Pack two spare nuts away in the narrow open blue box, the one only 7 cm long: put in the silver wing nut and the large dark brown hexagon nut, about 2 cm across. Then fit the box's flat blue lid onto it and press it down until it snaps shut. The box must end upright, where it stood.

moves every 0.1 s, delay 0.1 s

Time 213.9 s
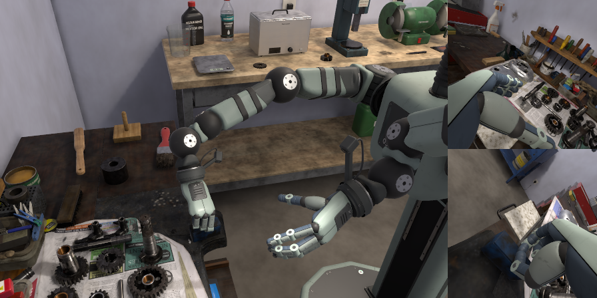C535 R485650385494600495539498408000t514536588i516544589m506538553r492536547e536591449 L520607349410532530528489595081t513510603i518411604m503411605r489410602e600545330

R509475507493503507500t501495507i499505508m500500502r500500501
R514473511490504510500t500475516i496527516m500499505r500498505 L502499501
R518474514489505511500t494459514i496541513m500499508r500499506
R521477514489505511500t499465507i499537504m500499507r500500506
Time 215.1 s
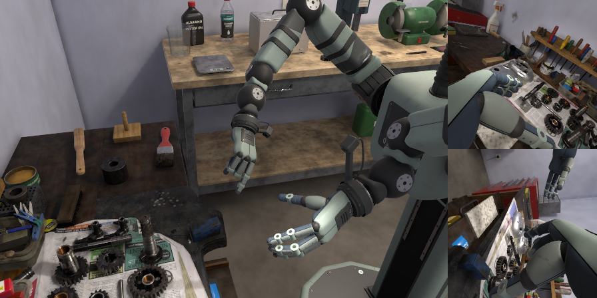C535 R502625397452581468524477406061t513489603i513589604m506537562r492534555e551553484 L520607349410532530528490595081t513510603i518411604m503411605r489410602e600545329

hold
hold
hold
hold
hold
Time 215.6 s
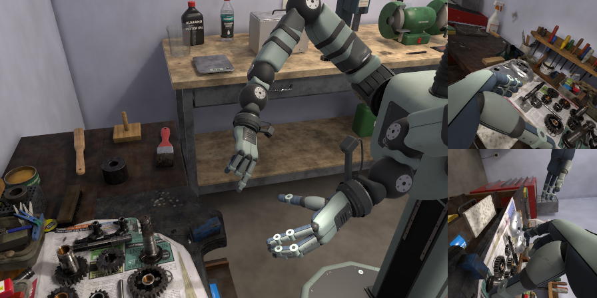C535 R503624397451581467524476406061t513489603i513589604m506537562r492534555e552553485 L520607349410532530528489595081t513510603i518411604m503411605r489410602e600545330

R501500499
hold
hold
R501499501
hold
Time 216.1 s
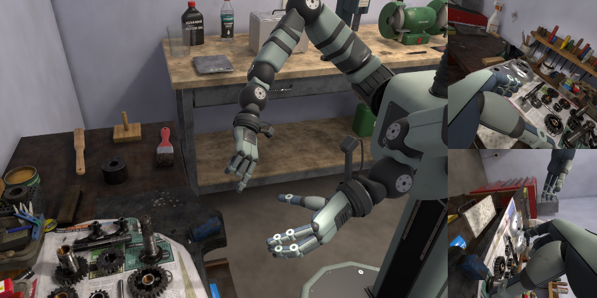C535 R503624397451581467524476406061t513489603i513589604m506537562r492534555e552553484 L520607349410532530528489595081t513510603i518411604m503411605r489410602e600545330

hold
hold
hold
hold
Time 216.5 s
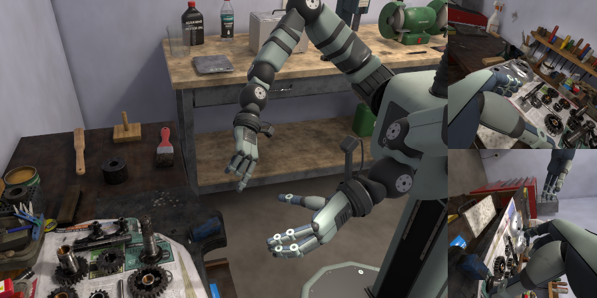C535 R503624397451581467524476406061t513489603i513589604m506537562r492534555e552553484 L520607349410532530528489595081t513510603i518411604m503411605r489410602e600545330

hold
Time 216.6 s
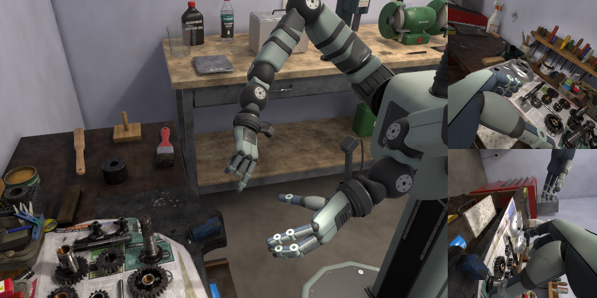C535 R503624397451581467524476406061t513489603i513589604m506537562r492534555e552553484 L520607349410532530528489595081t513510603i518411604m503411605r489410602e600545330

hold
hold
hold
hold
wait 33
done
